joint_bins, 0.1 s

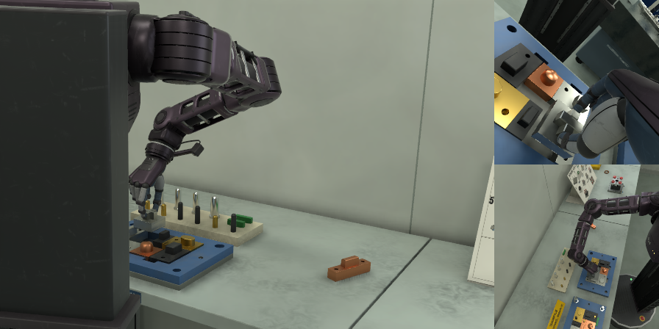R joints 76 21 -110 83 119 -70 -107, 384 -25 910, 0 -1 -100, -92 39 0, 15, tips 12 20 104, 12 58 105, 5 37 53, -8 36 47, -18 36 42. Torso joints 778. Base. Camera -949 -392 1371, 96 11 -25, 13 -99 3

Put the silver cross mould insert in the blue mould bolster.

127 128 128 127 128 128 128 0 128 128 128 128 128 128 128 128 128 128 128 128 128 128 128 128 128 128 128
